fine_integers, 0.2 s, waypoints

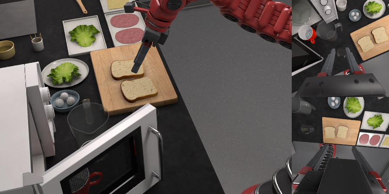R 642 -309 384, 0 0 -100, 0 -100 0, 80. L 657 -21 273, 41 -10 -91, -35 -94 -5, 34. Camera 829 1058 1079, -13 -75 -65, -97 22 -6
64230,-30871,38399,-31389,18,44,8000,65711,-2119,27284,29897,-5556,6749,3404

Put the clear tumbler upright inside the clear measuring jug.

64228,-30850,38415,-31413,27,17,8000,63189,-4389,25472,30011,-5021,6459,3404
